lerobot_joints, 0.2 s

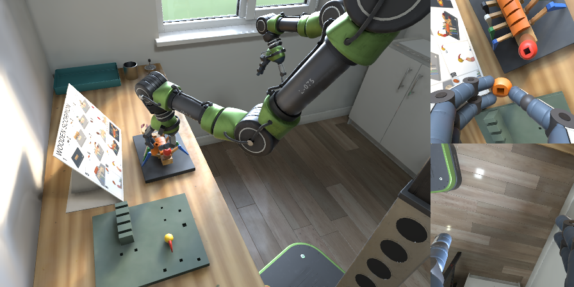R joints 4 50 25 -3 -116 -4, 646 -266 207, 0 0 -100, 100 0 0, 126, tips 0 -75 146, 12 74 147, -12 74 147. L joints 18 19 77 10 -112 21, 583 378 185, 32 18 -93, -72 -59 -36, 15, tips 0 16 144, 12 -18 146, -12 -14 146. Torso joints 822. Base. Camera -108 712 851, 57 -49 -66, -63 -77 3
{"right_j1.pos": 4.1, "right_j2.pos": 50.4, "right_j3.pos": 25.3, "right_j4.pos": -2.9, "right_j5.pos": -115.6, "right_j6.pos": -4.4, "right_grip.pos": 100, "right_thumb_x.pos": 0.0, "right_thumb_y.pos": -74.9, "right_thumb_z.pos": 145.6, "right_index_x.pos": 11.5, "right_index_y.pos": 73.6, "right_index_z.pos": 146.7, "right_middle_x.pos": -11.5, "right_middle_y.pos": 73.6, "right_middle_z.pos": 146.7, "left_j1.pos": 18.3, "left_j2.pos": 19.4, "left_j3.pos": 76.6, "left_j4.pos": 9.9, "left_j5.pos": -112.2, "left_j6.pos": 21.4, "left_grip.pos": 12, "left_thumb_x.pos": 0.0, "left_thumb_y.pos": 16.1, "left_thumb_z.pos": 143.9, "left_index_x.pos": 11.5, "left_index_y.pos": -18.0, "left_index_z.pos": 146.2, "left_middle_x.pos": -11.5, "left_middle_y.pos": -13.8, "left_middle_z.pos": 145.9, "t1.pos": 821.5, "forward.pos": 0.0, "left.pos": 0.0, "turn_left.pos": 0.0}

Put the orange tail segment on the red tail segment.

{"right_j1.pos": 4.1, "right_j2.pos": 50.4, "right_j3.pos": 25.3, "right_j4.pos": -2.9, "right_j5.pos": -115.6, "right_j6.pos": -4.4, "right_grip.pos": 100, "right_thumb_x.pos": 0.0, "right_thumb_y.pos": -74.8, "right_thumb_z.pos": 145.6, "right_index_x.pos": 11.5, "right_index_y.pos": 73.6, "right_index_z.pos": 146.8, "right_middle_x.pos": -11.5, "right_middle_y.pos": 73.6, "right_middle_z.pos": 146.8, "left_j1.pos": 15.7, "left_j2.pos": 25.2, "left_j3.pos": 69.5, "left_j4.pos": 22.9, "left_j5.pos": -111.3, "left_j6.pos": 49.5, "left_grip.pos": 0, "left_thumb_x.pos": 0.0, "left_thumb_y.pos": -0.4, "left_thumb_z.pos": 137.1, "left_index_x.pos": 11.5, "left_index_y.pos": 0.0, "left_index_z.pos": 139.1, "left_middle_x.pos": -11.5, "left_middle_y.pos": 0.1, "left_middle_z.pos": 139.7, "t1.pos": 821.5, "forward.pos": -0.1, "left.pos": 0.0, "turn_left.pos": 0.0}
